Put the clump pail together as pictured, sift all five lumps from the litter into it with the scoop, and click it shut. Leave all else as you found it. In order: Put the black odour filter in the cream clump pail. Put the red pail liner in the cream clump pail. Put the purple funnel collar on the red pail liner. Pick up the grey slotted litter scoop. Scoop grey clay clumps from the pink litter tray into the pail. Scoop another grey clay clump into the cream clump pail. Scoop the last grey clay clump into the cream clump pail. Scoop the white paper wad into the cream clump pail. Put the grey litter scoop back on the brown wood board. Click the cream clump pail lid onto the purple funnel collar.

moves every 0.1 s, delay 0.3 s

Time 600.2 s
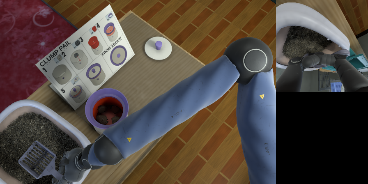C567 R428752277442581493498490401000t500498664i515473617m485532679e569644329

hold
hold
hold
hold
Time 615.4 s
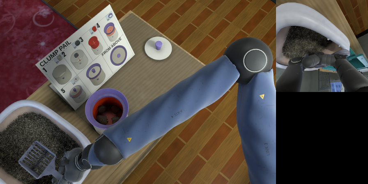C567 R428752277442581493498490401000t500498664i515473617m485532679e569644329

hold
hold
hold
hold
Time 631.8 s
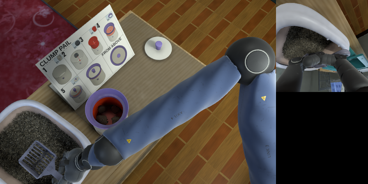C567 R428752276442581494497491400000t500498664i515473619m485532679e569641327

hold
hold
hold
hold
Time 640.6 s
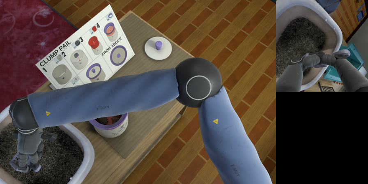C567 R405740287492590458491457410000t500498664i515473619m485532679e527639308

R492517502
R499527502501500502500
R501533500503500505500
R502532499504500506500
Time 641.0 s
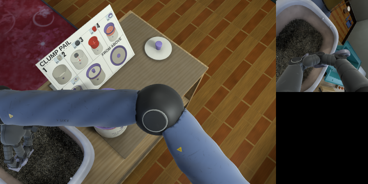C567 R398742290504587450487451414000t500498664i515473619m485532679e510643297

R502528499505500507500
R501525499505501508500
R501524499505501508500
R502524499505500508500
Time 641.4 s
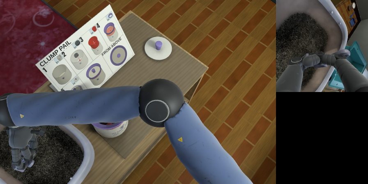C567 R398755290498589454491454411000t500498664i515473619m485532679e515650305

R501524499505500509500
R500524501506501511500e517512519
R498523503507501512500
R495519505507500513500
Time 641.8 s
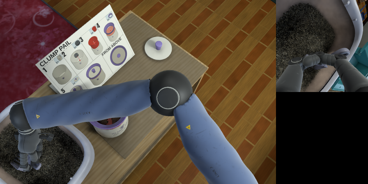C567 R399765290489591460495459409000t500498664i515473619m485532679e520654311

R492516507507500512500
R489512509506501509500
R487510509505501508500
R488508507505500509500
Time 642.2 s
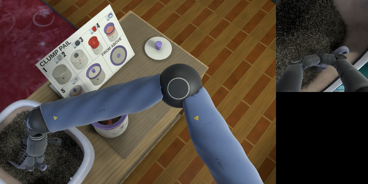C567 R397775293472591470502469405000t500498664i515474619m485532679e529659320

R491505505507500512500
R494503503509501515500
R495504501509501516500e517506512
R495505501509501516500e515510512
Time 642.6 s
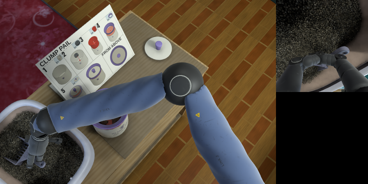C567 R392778296462589476505476403000t500498664i515474619m485533679e530661322

R494505502510501517500i500502500e514514513
R493506503510501518500i500503500e514518514
R494505503510500517500i500504501
R496500502508501515500
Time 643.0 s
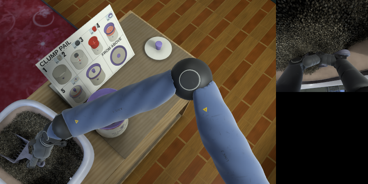C567 R389781298441580489508492401000t500498664i515474619m485533679e538665328

R499494501507501512500i500502503
R507488498504502508500i500500503
R513482495502503504500
R516478493500503501500e513486501
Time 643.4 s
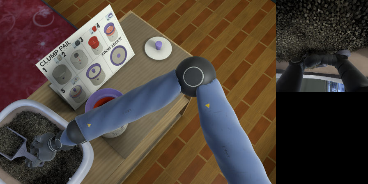C567 R387782300426568498508506400000t500498664i515477619m485533679e543670331

R517477491500502500500e512483499
R520475489499502499500e516481499
R524475487498502498500
R526472486498503497500
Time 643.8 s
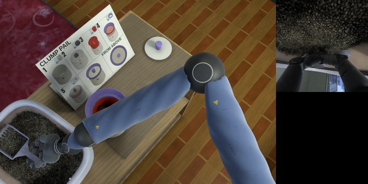C567 R393774298425566502504507400000t500498664i515476621m485533679e549664332

R528472485498502496500
R529473483498502496500e519475495
R530474482498502496500e519475494
R532478479498501496500e520479495
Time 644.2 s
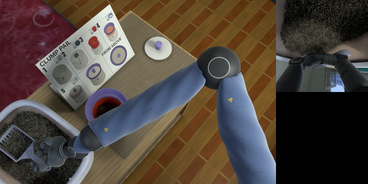C567 R404763292427569503500504400000t500498664i515476621m485533679e557655331

R534483477498501496500e520483497
R535487475498500497500e520485497
R533488474499500498500e518487497
R522493482e512493499
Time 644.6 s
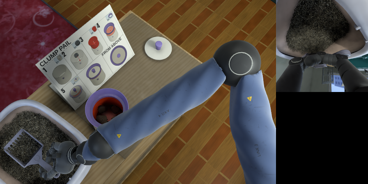C567 R417754284431572502498501400000t500498664i515476621m485533679e565645328

R508497493500500499500
hold
R499499499
hold
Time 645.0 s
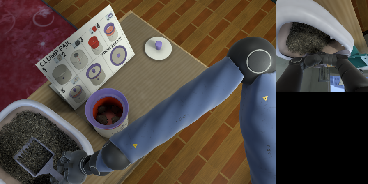C567 R427751277432573501498500400000t500498664i515476621m485533679e570640327

hold
R493498488
R489499484
R506499507500500500500e512505506
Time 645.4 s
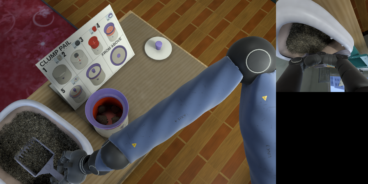C567 R426751278433574501498499400000t500498664i515476621m485533679e570640327

R524499530499500499500e540509515
R509498507497500498500e511503504
R478499464497500496500e460493485
R481500471497500495500e470494489
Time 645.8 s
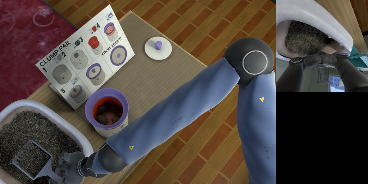C567 R429752281433575501498499400000t500498664i515476621m485533679e574641328

R516500519497500495500e528505510
R530497535497500496500e543509517
R502498495497500497500e492502499
R473500460498499497500i500498497e455495485
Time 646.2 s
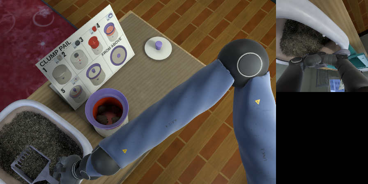C567 R424752274438578498497495400000t500498664i515476621m485533679e564638324

R490501488499499497500i500497495e490500497
R525499533500500499500i500496494e542509515
R518496519e524507511
R482498470i500498498e465498489
